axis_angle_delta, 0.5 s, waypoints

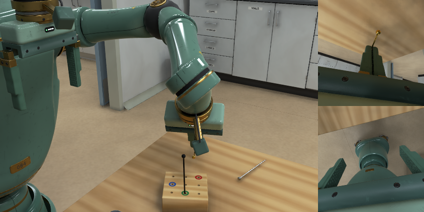R 407 -66 209, 0 0 -100, 0 -100 0, 110. L 569 168 43, -20 48 -85, -92 -39 0, 1. Camera 876 -425 430, -51 75 -41, 83 56 -2

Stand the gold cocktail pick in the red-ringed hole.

right position: 0.0 0.0 0.0
left position: 1.6 -1.5 4.0; rotation: -0.76 0.35 -0.54 31.3; gripper: 0.0
